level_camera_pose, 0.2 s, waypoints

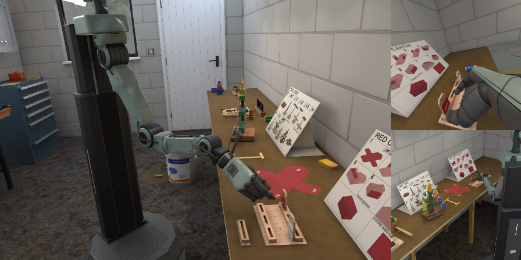R 218 521 854, 76 64 -1, -1 -1 -100, 28, tips 19 24 148, 20 89 150, 8 53 90, -13 48 80. Base. Camera 601, -2 32 95, 100 6 0
R554630464576564499499499400028t500500500i500500500m500500500r500500500 B500500500

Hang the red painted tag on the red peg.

R555630462577564499499500400028m499500500r500501500
